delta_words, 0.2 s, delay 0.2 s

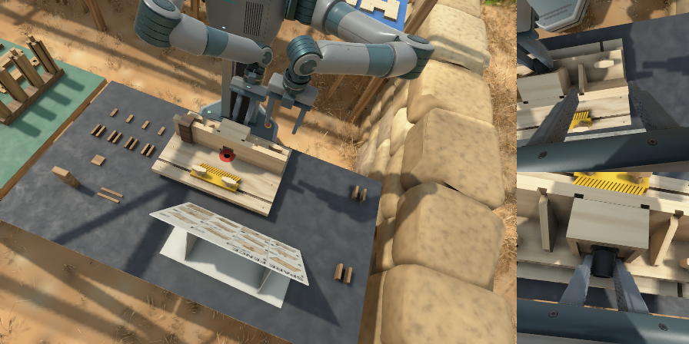R 34 840 650, -20 83 -53, -94 0 35, 33. L 162 688 551, 0 100 1, 93 0 -36, 80. Base. Camera 1748, 11 87 48, 99 -13 0

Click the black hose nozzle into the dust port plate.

R left 5 down 1 near 13 tipaway 0 close 10 L right 0 tipaway 0 B500500500
